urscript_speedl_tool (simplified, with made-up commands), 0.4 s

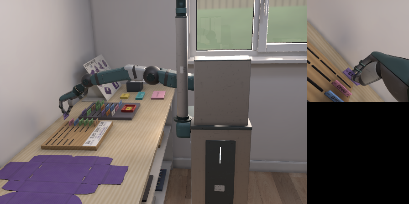R -514 604 1732, -17 98 11, -98 -18 12, 0, tips 15 39 124, 24 53 126, 7 53 125. Base. Camera 698, -1 31 95, 100 4 0

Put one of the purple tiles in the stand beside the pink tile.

speedl(in_tool([-0.005, -0.019, 0.050, -0.05, -0.08, -0.07]), a=5)
rq_move(255)
set_thumb([0.000, 0.000, 0.000])
set_index([0.000, 0.000, 0.000])
set_middle([0.000, 0.000, 0.000])
set_base([0.000, 0.000, 0.000])
